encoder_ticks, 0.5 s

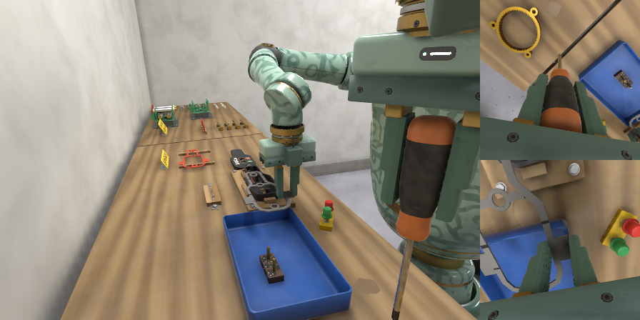R joints 111 16 -104 107 125 -92 25, 421 -23 85, -1 -1 -100, -100 -2 1, 22. L joints 149 60 -121 105 156 -120 113, 445 337 263, -1 0 -100, 53 -85 0, 29. Torso joints 274. Base. Camera 620 504 375, -17 -92 -35, -98 20 -5
3314,2235,868,3266,3474,998,2330,22,3744,2733,673,3244,3824,685,3330,29,274,0,0,2048

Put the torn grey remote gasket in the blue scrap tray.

3268,1978,888,2952,3508,976,2293,17,3744,2734,673,3244,3825,685,3330,0,274,0,0,2048
